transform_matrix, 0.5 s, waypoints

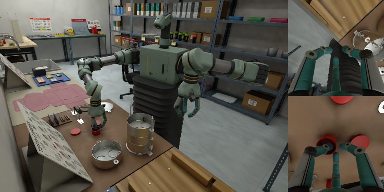R 502 -141 882, 0 0 -100, -93 -38 0, 20, tips 0 -18 147, 15 9 147, -15 9 146. L 393 338 1110, 0 0 -100, 86 -50 0, 29, tips 0 28 147, 17 -10 147, -18 -11 147. Base. Camera 1037 555 1499, -74 -51 -43, -58 81 4
right matrix: 0.376 -0.927 0.002 0.502 -0.927 -0.376 -0.004 -0.141 0.005 0.000 -1.000 0.882; gripper: 0.020; thumb: 0.000 -0.018 0.147; index: 0.015 0.009 0.147; middle: -0.015 0.009 0.146
left matrix: 0.503 0.864 0.000 0.393 0.864 -0.503 -0.001 0.338 -0.001 0.001 -1.000 1.110; gripper: 0.029; thumb: 0.000 0.028 0.147; index: 0.017 -0.010 0.147; middle: -0.018 -0.011 0.147
base: 0.000 0.000 0.000

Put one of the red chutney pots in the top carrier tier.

right matrix: 0.376 -0.927 0.002 0.502 -0.926 -0.376 -0.004 -0.141 0.004 0.000 -1.000 0.882; gripper: 0.011; thumb: 0.000 -0.013 0.147; index: 0.010 0.006 0.147; middle: -0.011 0.007 0.146
left gripper: 0.015; thumb: 0.000 0.017 0.145; index: 0.010 -0.006 0.144; middle: -0.010 -0.006 0.144
